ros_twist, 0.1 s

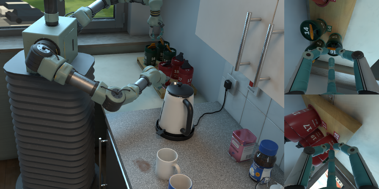R 572 203 939, 22 80 -56, -91 -4 -41, 11, tips 0 -13 147, 11 7 147, -11 7 147. L 488 497 1091, 6 13 -99, -43 -89 -15, 24, tips 0 20 146, 16 -9 147, -19 -11 147. Base. Camera 628 -1462 1827, -8 86 -51, 99 14 6

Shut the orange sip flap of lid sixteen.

right_twist: {linear: {x: 0.000, y: 0.000, z: 0.000}, angular: {x: 0.00, y: 0.00, z: 0.00}}
right_gripper: {position: 0.010}
right_thumb: {thumb_x: 0.000, thumb_y: 0.000, thumb_z: 0.000}
right_index: {index_x: 0.000, index_y: 0.000, index_z: 0.000}
right_middle: {middle_x: 0.000, middle_y: 0.000, middle_z: 0.000}
left_twist: {linear: {x: -0.031, y: 0.071, z: -0.044}, angular: {x: 0.05, y: -0.01, z: 0.01}}
left_gripper: {position: 0.015}
left_thumb: {thumb_x: 0.000, thumb_y: -0.016, thumb_z: 0.000}
left_index: {index_x: -0.014, index_y: 0.008, index_z: 0.000}
left_middle: {middle_x: 0.009, middle_y: 0.010, middle_z: 0.000}
cmd_vel: {linear: {x: 0.000, y: 0.000}, angular: {z: 0.00}}
